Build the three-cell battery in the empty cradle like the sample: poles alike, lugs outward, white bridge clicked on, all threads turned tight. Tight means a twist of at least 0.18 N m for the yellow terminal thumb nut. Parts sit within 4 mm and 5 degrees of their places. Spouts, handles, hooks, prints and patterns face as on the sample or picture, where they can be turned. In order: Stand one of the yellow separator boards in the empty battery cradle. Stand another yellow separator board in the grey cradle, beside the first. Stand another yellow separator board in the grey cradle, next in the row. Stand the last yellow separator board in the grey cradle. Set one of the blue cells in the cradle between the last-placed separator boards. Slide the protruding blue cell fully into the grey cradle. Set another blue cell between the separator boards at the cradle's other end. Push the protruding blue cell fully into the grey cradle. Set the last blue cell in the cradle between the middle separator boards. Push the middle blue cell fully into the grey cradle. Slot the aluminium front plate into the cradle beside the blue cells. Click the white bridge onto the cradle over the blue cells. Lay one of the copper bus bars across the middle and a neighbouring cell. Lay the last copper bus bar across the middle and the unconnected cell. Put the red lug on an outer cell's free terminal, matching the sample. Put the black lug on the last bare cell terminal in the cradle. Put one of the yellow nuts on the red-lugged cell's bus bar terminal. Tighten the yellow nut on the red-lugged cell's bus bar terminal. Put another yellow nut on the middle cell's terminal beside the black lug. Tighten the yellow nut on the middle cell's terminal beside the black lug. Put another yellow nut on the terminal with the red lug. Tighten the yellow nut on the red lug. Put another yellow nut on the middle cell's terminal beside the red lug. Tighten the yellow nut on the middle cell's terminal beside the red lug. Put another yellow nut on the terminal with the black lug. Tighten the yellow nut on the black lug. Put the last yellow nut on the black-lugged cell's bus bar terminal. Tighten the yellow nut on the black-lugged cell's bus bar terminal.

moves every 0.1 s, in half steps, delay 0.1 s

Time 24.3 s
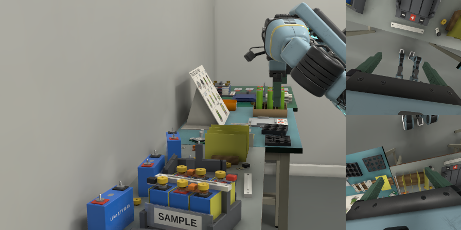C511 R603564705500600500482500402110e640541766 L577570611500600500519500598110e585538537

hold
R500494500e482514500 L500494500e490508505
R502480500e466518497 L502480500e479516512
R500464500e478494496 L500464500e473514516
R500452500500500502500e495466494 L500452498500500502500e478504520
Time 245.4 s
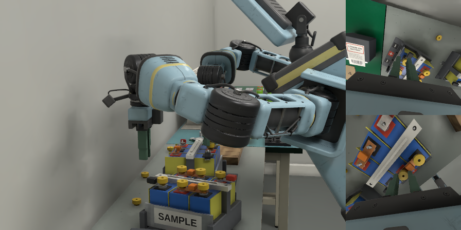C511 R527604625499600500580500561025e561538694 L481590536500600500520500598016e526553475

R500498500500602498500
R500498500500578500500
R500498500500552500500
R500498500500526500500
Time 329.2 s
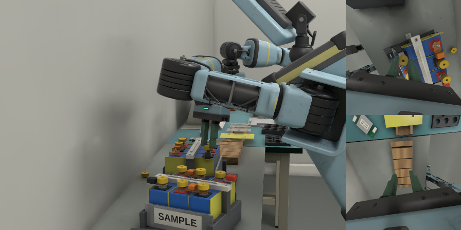C511 R555590722500600500600500495032e631547735 L526604612489599488431501572024e503542546

hold
hold
L498506498500500500510
L498506498500500500508
hold
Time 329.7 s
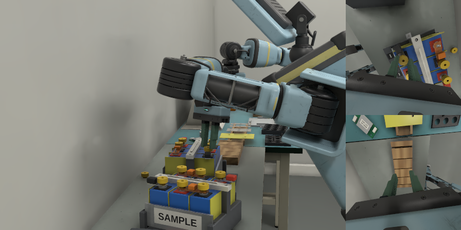C511 R555590722500600500600500495032e631547735 L526605612489599488431501572026e503542546

hold
L502498502502500500500
L502498502506500495500
L500498500509502491500
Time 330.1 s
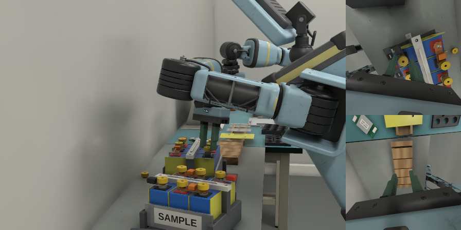C511 R555590722500600500600500495032e631547735 L526605612489599488431501572032e503543546

L500500500513502487500
L500500500513502487500
L500498500511500491500
L500498500507500493500
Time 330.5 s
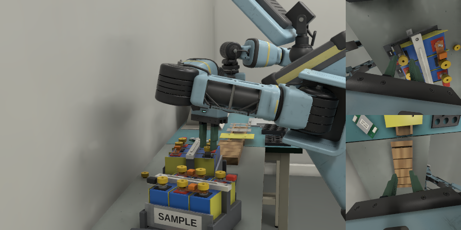C511 R555590722500600500600500495032e631547735 L526605612497600497432500573032e502546540

hold
hold
hold
L500500500500500500468
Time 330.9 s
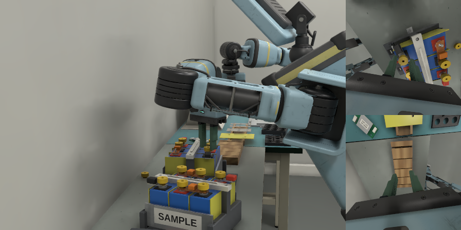C511 R555590722500600500600500495032e631547735 L526605612500600500432500573032e501547538

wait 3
L500502500
hold
L500504500
hold
hold
L500504500500516500500
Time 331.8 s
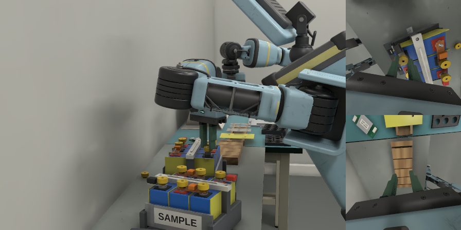C511 R555590722500600500600500495032e631547735 L526605612500600500432500573024e501547538

L500504500500536500500
L500504500500568500500
L500504500500596500500e498510500
L500504500500608500500
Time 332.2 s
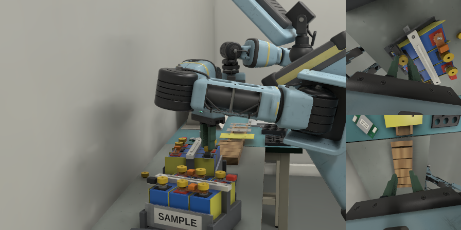C511 R555590722500600500600500495032e631547735 L526605612500600500454500589024e501548538

L500504500500612500500
L500504500500612500500
L500504500500612502500e498510500
L500504500500612502500
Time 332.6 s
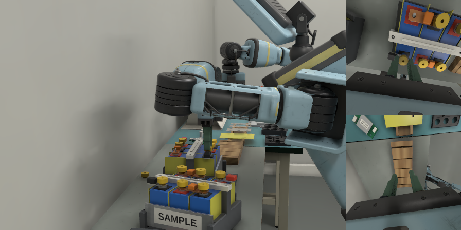C511 R555590722500600500600500495032e631547735 L526605612500600500532500595024e501551538

L500504500500614500500
L500504498498614500500e498508498
Re502494500 L500504498498612500500
L500504498498612500500
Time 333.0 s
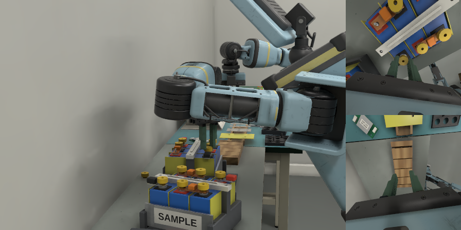C511 R555590722500600500600500495032e631548735 L526605612500600500592500540024e500553538

L498504498500614500500
L498504498500612500500
L498504498500612502500
L498504498500612502500e500506502
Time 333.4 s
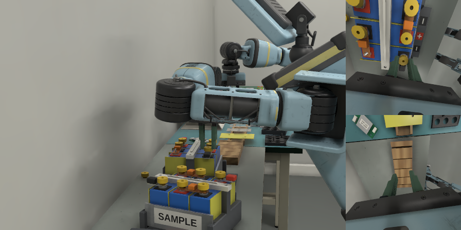C511 R555590722500600500600500495032e631547735 L526605612501600500592500460024e500555539

L498504498498612502500
L498504498500612502500
L498504498500612502500e500506500
L498504498500610502500
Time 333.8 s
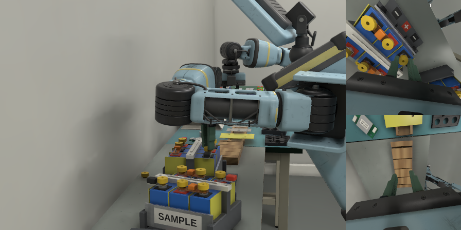C511 R555590722500600500600500495032e631547735 L526605612500600500532500405024e500557539

L498502498500612500500
L498502498500612500500
L498502500500612502500e500504502
L498502500500612502500
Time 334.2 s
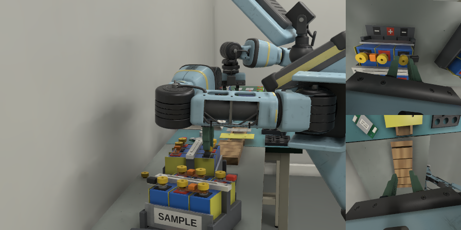C511 R555590722500600500600500495032e631547735 L526605612500600500452500412024e500559539

L498502500500606500500
L498502500500582500500
L498500500500550500500
L498500500500510500500e500494498
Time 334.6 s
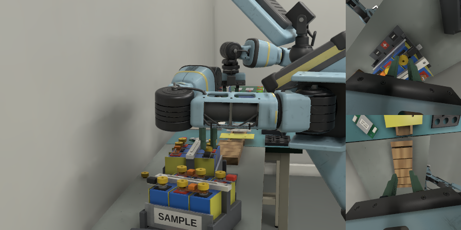C511 R555590722500600500600500495032e631547735 L526605612500600500406500467024e500560539

L498500500500474502510
L498500500500432500509
L498500500500402500500
L500500500500390500500e500492498
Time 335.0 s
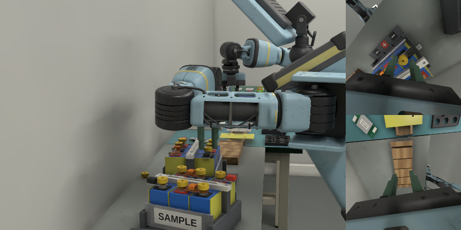C511 R555590722500600500600500495032e631547735 L526605612500600500412500453033e500559539

L500500500500390500500
L500500500500390500500
L500500500500388500500e500492498
L500500500500388500500
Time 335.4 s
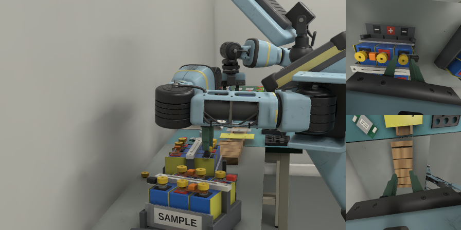C511 R555590722500600500600500495032e631547735 L526605612500600500474500403033e500558539

L502500500500388500500
L500500500500388500500e502486502
L500500500500390500500
L500500500500390500500
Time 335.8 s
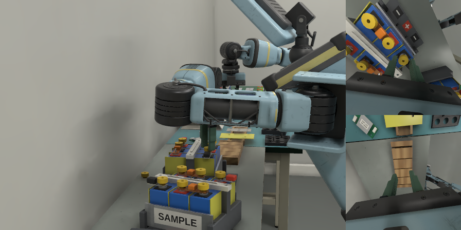C511 R555589722500600500600500495032e631547735 L526605612500600500554500416033e500556539

L500502500500388500500e500492498
L500498500500388500500
L500498500500388500500
L500500500502388500500e502488500
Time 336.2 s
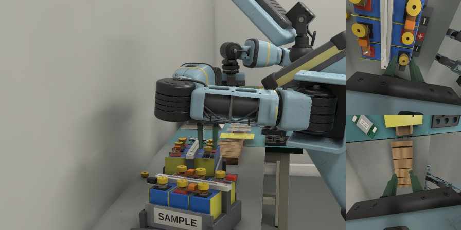C511 R555590722500600500600500495032e631547735 L526605612500600500598500482033e500554539

L500502500502388500500
L500500500500388500500
L500498500500390500500
L500500500500388500500e502486502
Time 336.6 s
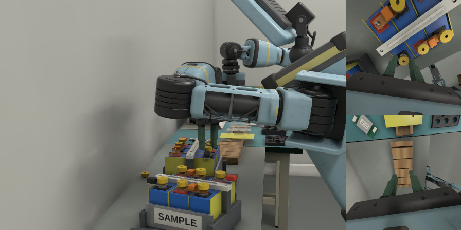C511 R555590722500600500600500495032e631547735 L526605612500600500580500560033e500552538

L500500500500394498500
L500500500502418500500
L500500500502450500467
L500500500500492500500
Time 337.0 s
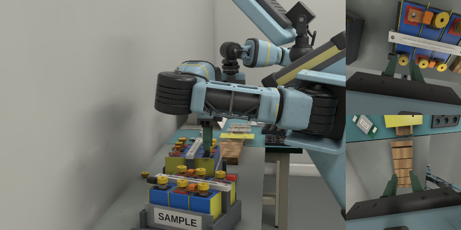C511 R555590722500600500600500495032e631547735 L526605612500600500519500598033e501550538

L500500500500528500500
L500500500500566500500e500502502
L500500500500594500500
L500500500500608500500
